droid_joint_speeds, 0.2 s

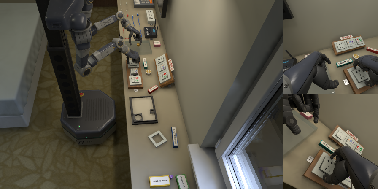R joints 73 -10 -110 95 -31 -68 39, 403 17 51, 1 2 -100, 100 1 1, 40, tips 15 9 124, 15 83 126, 6 43 74, -10 40 66, -22 39 60. L joints 59 -5 -41 110 34 -76 -7, 428 151 125, 1 -53 -85, -100 0 0, 40, tips 15 -9 125, 15 -84 125, 6 -44 74, -10 -40 66, -21 -39 60. Torso joints 628. Base. Camera 255 -1356 1327, 11 63 -77, 99 -10 6

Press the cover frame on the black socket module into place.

[-0.04, 0.03, 0.02, -0.10, -0.03, 0.09, 0.08, 0.59, 0.000, 0.000, 0.000, 0.000, 0.000, 0.000, 0.000, 0.000, 0.000, 0.000, 0.000, 0.000, 0.000, 0.000, 0.000, 0.00, 0.01, 0.00, 0.00, 0.00, 0.00, 0.01, 0.58, 0.000, 0.000, 0.000, 0.000, 0.000, 0.000, 0.000, 0.000, 0.000, 0.000, 0.000, 0.000, 0.000, 0.000, 0.000, -0.002, 0.000, 0.000, 0.00]
